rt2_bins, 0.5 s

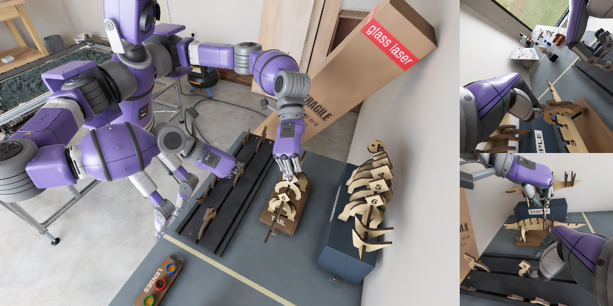R 500 -81 125, -8 63 -77, 99 -5 -14, 14, tips 15 26 124, 15 67 125, 6 43 75, -10 40 66. L 675 -78 172, 38 -7 -92, -11 99 -12, 0, tips 15 -36 125, 17 -54 126, 6 -44 69, -10 -41 61. Base. Camera 759 -493 640, -39 60 -70, 85 52 -2

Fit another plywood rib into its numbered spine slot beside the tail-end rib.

0 128 128 128 128 128 128 218 128 128 128 128 128 128 128 128 128 128 128 128 127 128 111 125 128 127 255 128 128 128 128 128 128 128 128 128 128 128 128 128 128 128
